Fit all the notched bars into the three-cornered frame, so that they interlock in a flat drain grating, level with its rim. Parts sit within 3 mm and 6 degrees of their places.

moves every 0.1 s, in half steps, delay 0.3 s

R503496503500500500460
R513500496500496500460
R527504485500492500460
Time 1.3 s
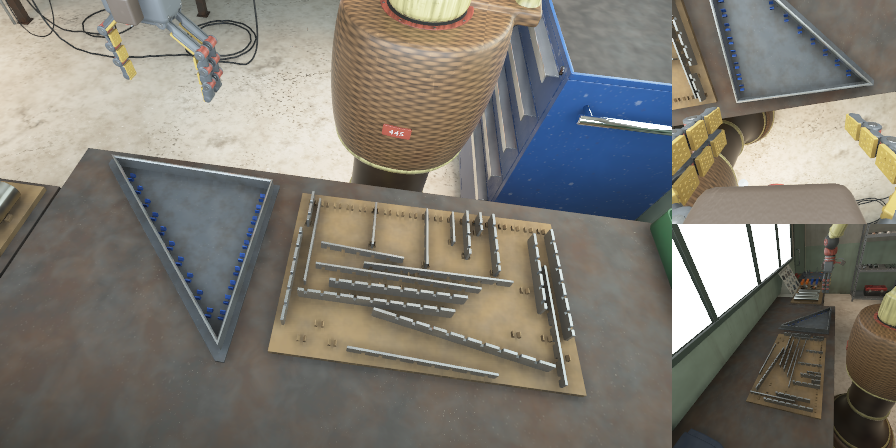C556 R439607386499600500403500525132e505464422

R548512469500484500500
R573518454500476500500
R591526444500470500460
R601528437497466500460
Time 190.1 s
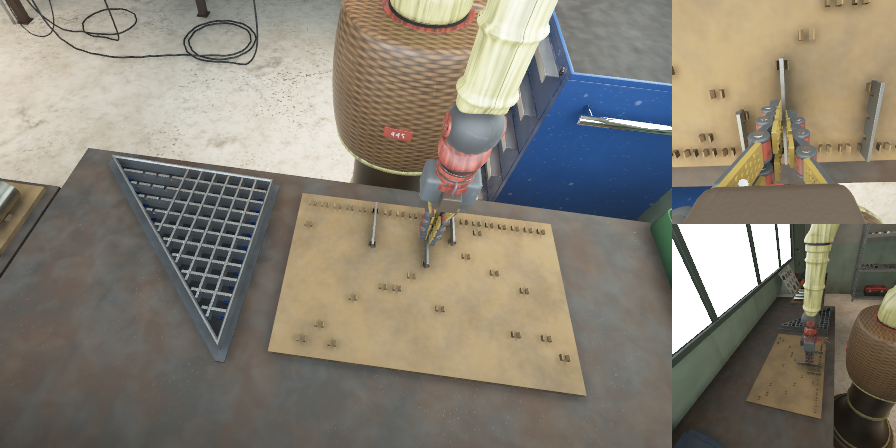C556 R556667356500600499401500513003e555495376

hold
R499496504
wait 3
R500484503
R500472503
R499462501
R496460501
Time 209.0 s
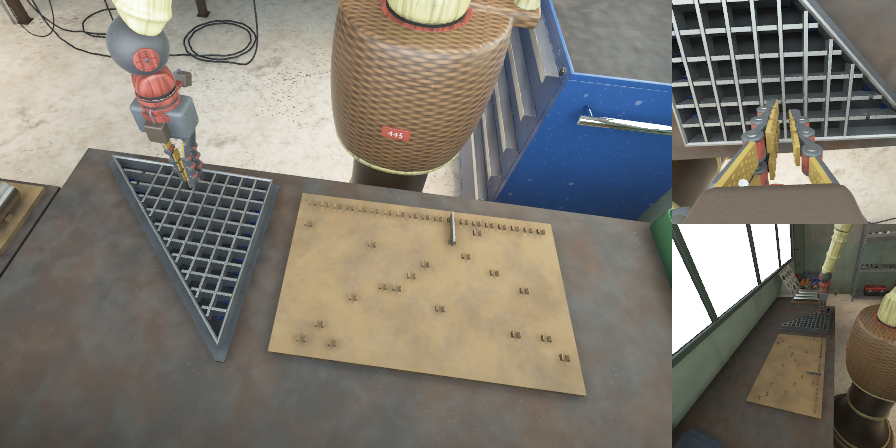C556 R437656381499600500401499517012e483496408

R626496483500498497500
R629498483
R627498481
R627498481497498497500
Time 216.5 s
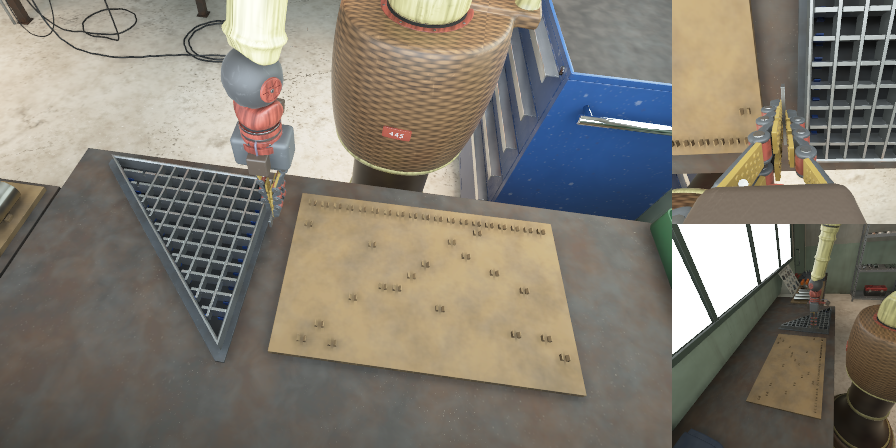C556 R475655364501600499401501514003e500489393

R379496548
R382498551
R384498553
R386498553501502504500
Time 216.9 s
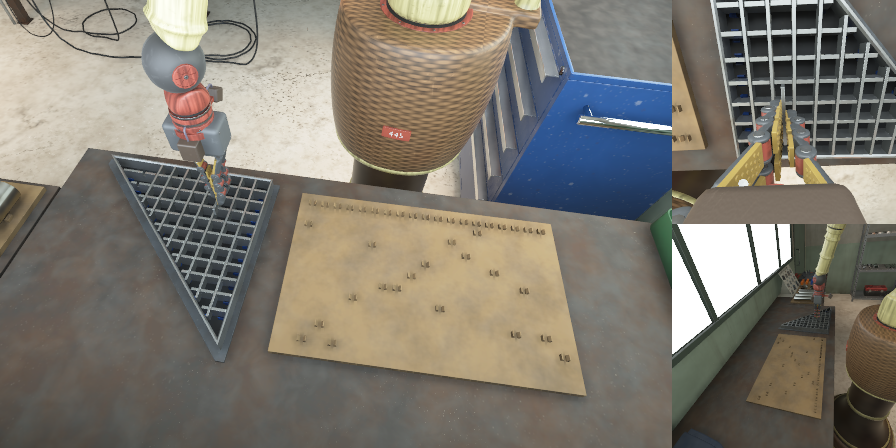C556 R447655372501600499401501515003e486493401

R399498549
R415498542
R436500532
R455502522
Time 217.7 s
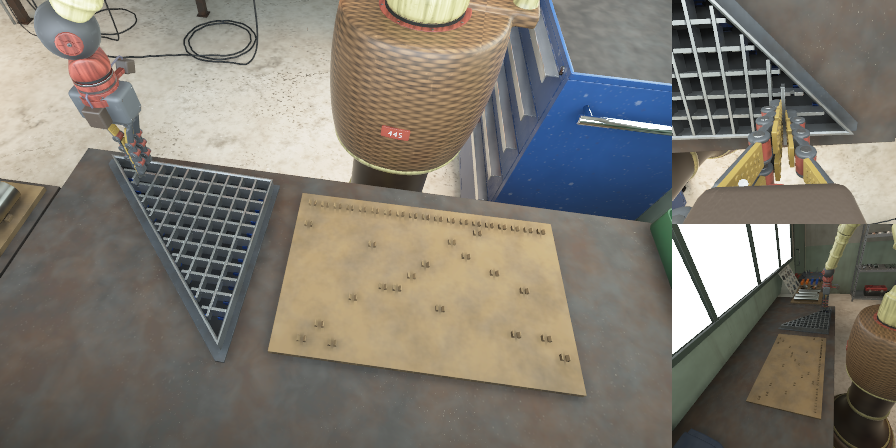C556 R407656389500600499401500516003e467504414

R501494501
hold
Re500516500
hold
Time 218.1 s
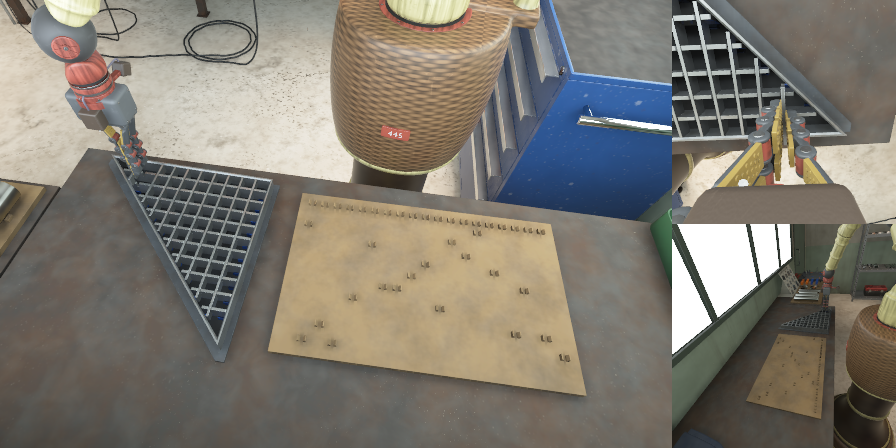C556 R404658390499600500401499516003e466506414

R503500500
R504508501
R504512501
R503512500
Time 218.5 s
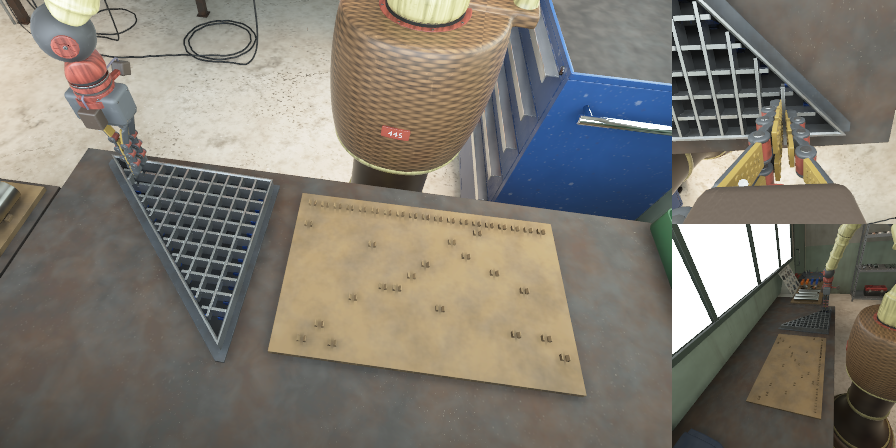C556 R404658390499600500401499516003e466506415

R501510501
R503508503
R503508503
R503506500
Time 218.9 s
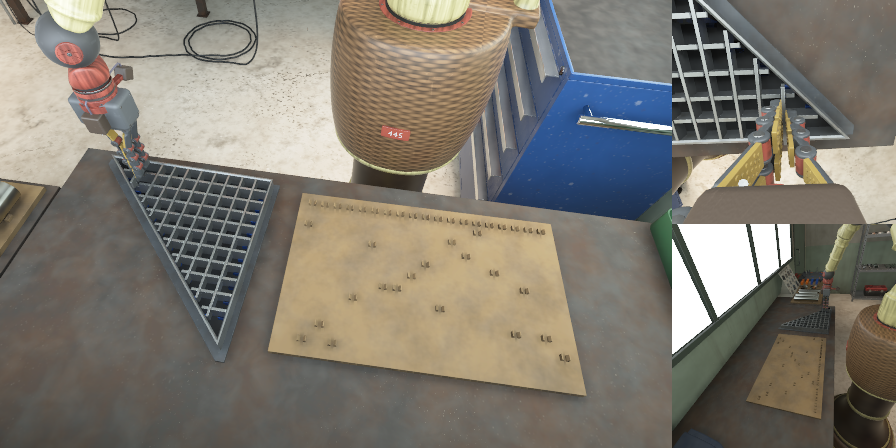C556 R405661390499600500401500516003e465508414

R503504500
hold
hold
hold
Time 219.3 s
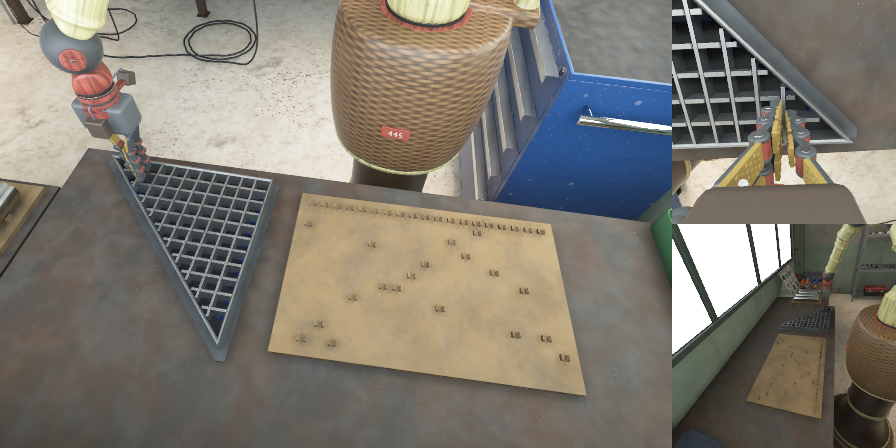C556 R405663390499600500401499516003e465510414

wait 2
R504494501
R506494503
hold
R504496501
hold
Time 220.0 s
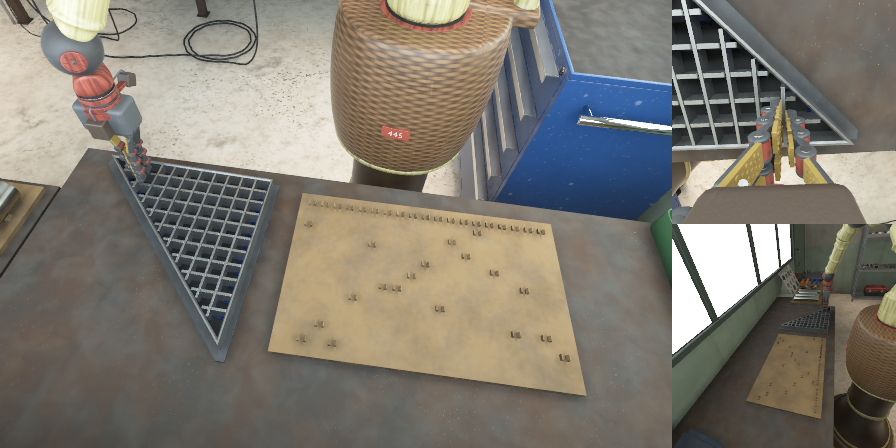C556 R405664390499600500401499516003e464510414

hold
hold
R501498501500502500510
R501498501500502500506
R501496501
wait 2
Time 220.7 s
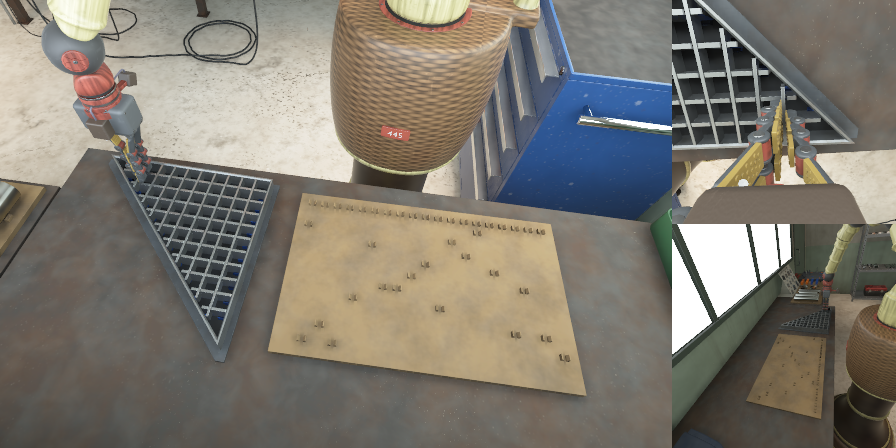C556 R405664390499600500401499516003e465510414

hold
hold
hold
R501482501
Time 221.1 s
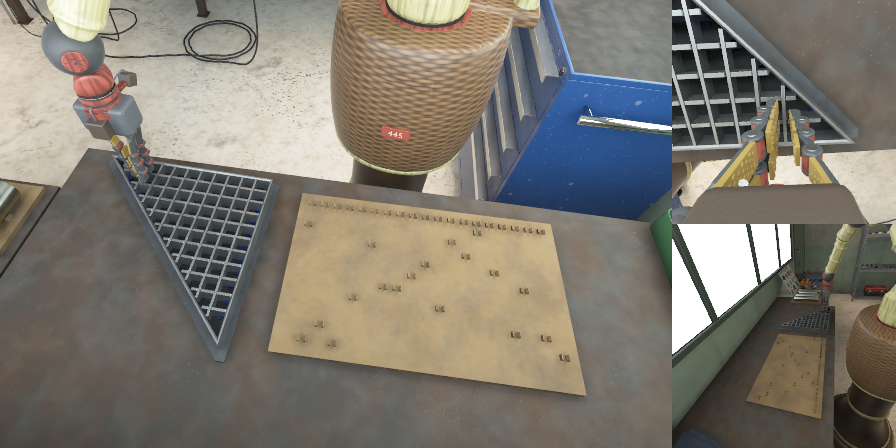C556 R405663390499600500401499517012e465510414

R503464500500500500540
R501444501500500500540
R504432501500498500540
R501418501500500500540
R501410501500500497540
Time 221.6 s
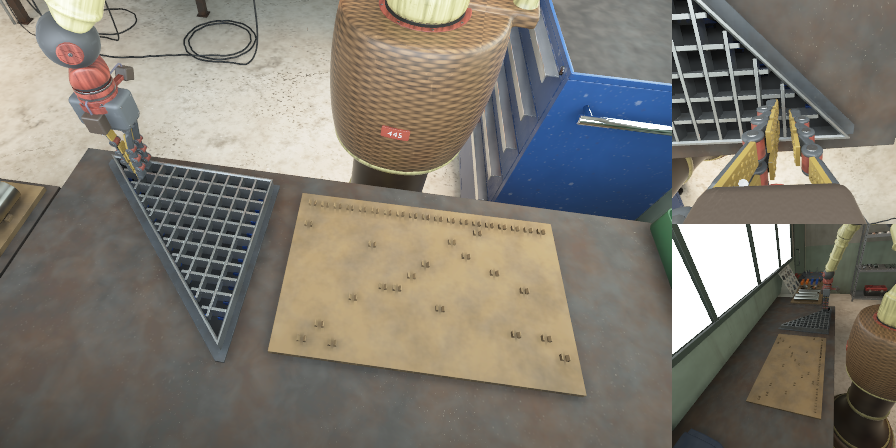C556 R405659390499600500401499517012e466508414

R501410501500500497540
R501418501500500500540
R501436501500500500540
R503454500501500499539
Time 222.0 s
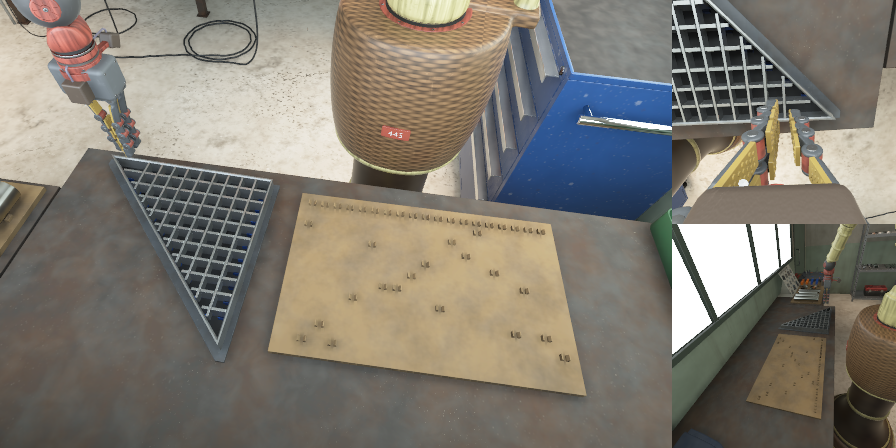C556 R405642390500600500401500516013e471497416

R503472500
R500482500500500500500
hold
R503494503
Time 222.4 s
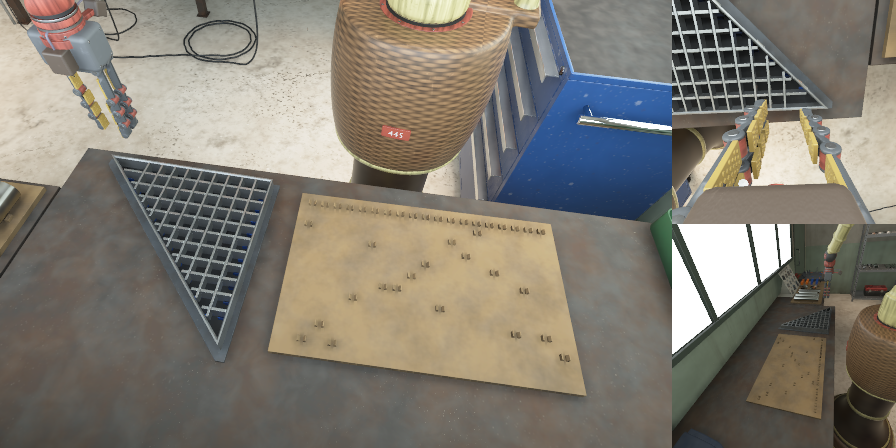C556 R405630390500600500401500516043e476488418

hold
hold
hold
hold
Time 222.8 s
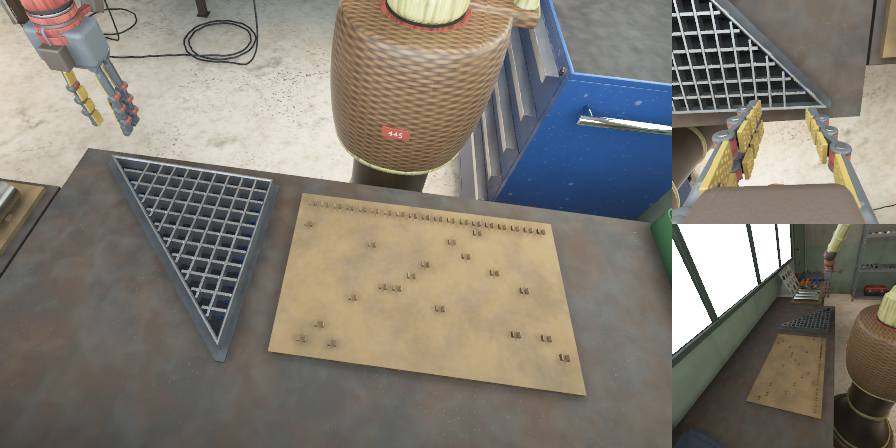C556 R405628390500600500401500516053e477487419

hold
hold
hold
hold
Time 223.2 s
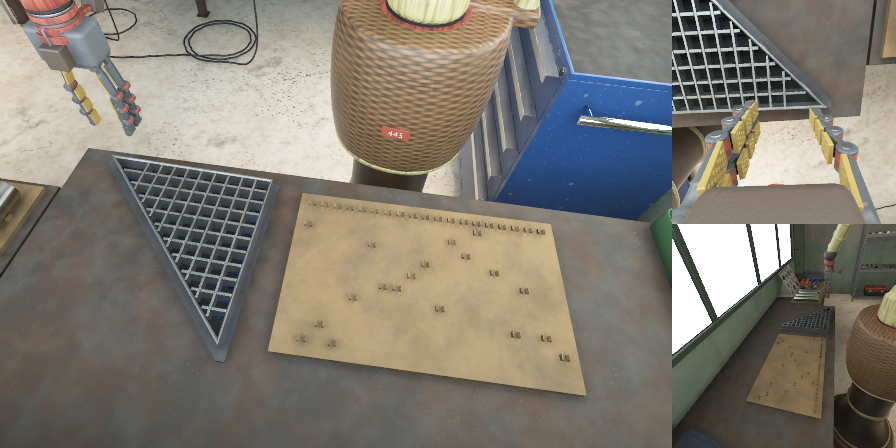C556 R405628390500600500401500516060e477487419

hold
hold
hold
hold
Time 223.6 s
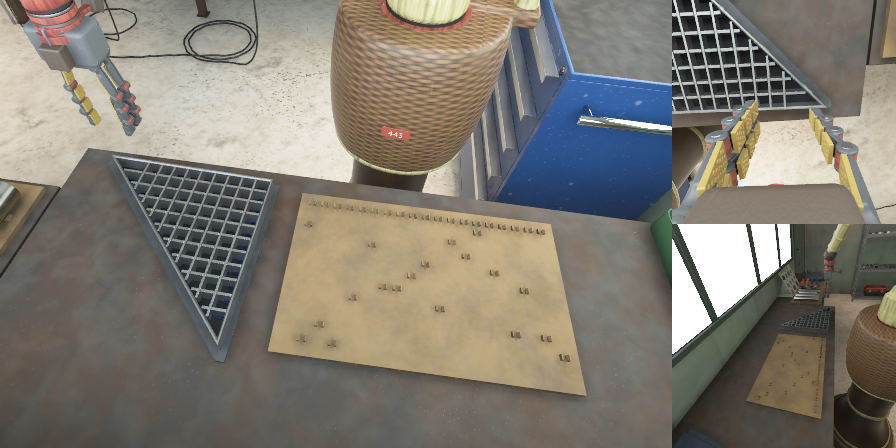C556 R405628390500600500401500516060e477487419

hold
hold
hold
hold
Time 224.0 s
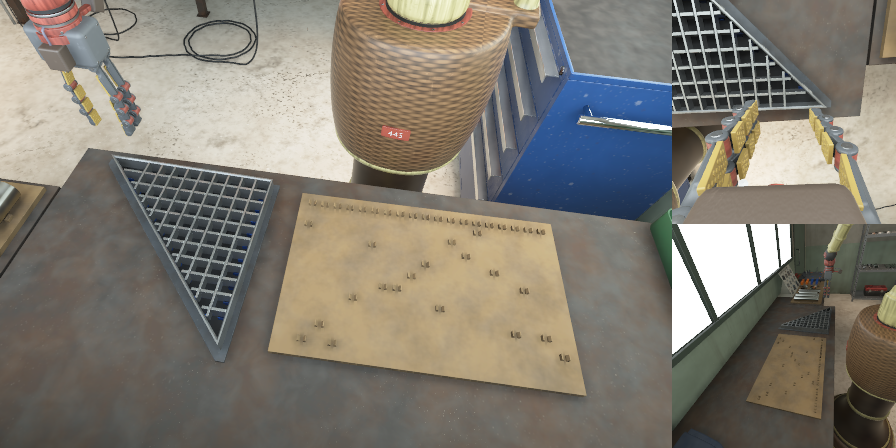C556 R405628390500600500401500516060e477487419

done
